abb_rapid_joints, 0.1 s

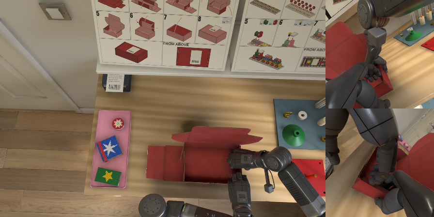R joints 79 26 -74 69 97 -70 -53, 560 -74 28, 2 -8 -100, 0 100 -8, 3, tips 14 36 123, 21 54 123, 5 56 123, -13 58 122, -27 58 109. L joints 69 5 -77 107 16 -105 89, 467 -78 81, 19 -8 -98, -98 -11 -18, 62, tips 15 -9 125, 21 -88 125, 4 -84 125, -12 -85 121, -27 -83 111. Torso joints 208. Base. Camera 369 202 1163, 33 6 -94, 16 -99 -1
T_ROB_R: MoveAbsJ [78.9,25.6,-74.3,69.3,96.7,-69.7,-53.1], vmax, fine, tool0;
T_ROB_R: g_MoveTo 3.4;
T_ROB_R: Set_thumb [14.0,36.4,122.9];
T_ROB_R: Set_index [20.7,53.6,122.9];
T_ROB_R: Set_middle [4.6,55.9,123.3];
T_ROB_R: Set_ring [-13.0,57.9,121.5];
T_ROB_R: Set_little [-27.1,58.5,109.2];
T_ROB_L: MoveAbsJ [69.5,5.0,-77.2,106.9,15.8,-105.2,88.9], vmax, fine, tool0;
T_ROB_L: g_MoveTo 61.7;
T_ROB_L: Set_thumb [15.0,-9.0,124.7];
T_ROB_L: Set_index [21.3,-87.5,124.5];
T_ROB_L: Set_middle [4.1,-83.9,125.3];
T_ROB_L: Set_ring [-12.5,-85.0,121.4];
T_ROB_L: Set_little [-26.5,-83.3,110.7];
Set_torso [207.6];
Set_base [0.0,0.0,0.0];

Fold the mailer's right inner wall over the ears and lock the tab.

T_ROB_R: MoveAbsJ [78.3,25.6,-74.7,68.9,96.5,-69.6,-53.1], vmax, fine, tool0;
T_ROB_R: g_MoveTo 0.0;
T_ROB_R: Set_thumb [19.0,65.4,109.9];
T_ROB_R: Set_index [19.7,43.6,118.9];
T_ROB_R: Set_middle [4.6,50.9,121.3];
T_ROB_R: Set_ring [-12.0,53.9,119.5];
T_ROB_R: Set_little [-26.8,56.5,108.6];
T_ROB_L: MoveAbsJ [69.4,4.6,-75.5,104.6,20.0,-105.1,86.7], vmax, fine, tool0;
T_ROB_L: g_MoveTo 46.8;
T_ROB_L: Set_thumb [15.0,-8.9,124.7];
T_ROB_L: Set_index [22.3,-75.6,125.6];
T_ROB_L: Set_middle [4.1,-84.1,125.3];
T_ROB_L: Set_ring [-12.5,-84.8,121.4];
T_ROB_L: Set_little [-27.3,-85.9,109.6];
Set_torso [205.9];
